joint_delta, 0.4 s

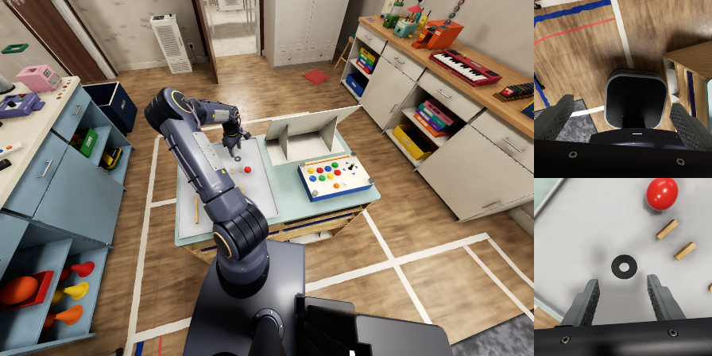R joints 37 47 -60 82 45 54 97, 211 -669 65, 0 0 -100, 32 95 0, 54. L joints -23 17 2 87 -19 86 28, 425 131 376, 0 0 -100, 0 -100 0, 110. Torso joints 474. Base. Head -83 57. Camera -19 -72 755, 6 -55 -83, -99 -12 0

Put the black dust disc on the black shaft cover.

R504504505501504494496500 B500500500 E501500
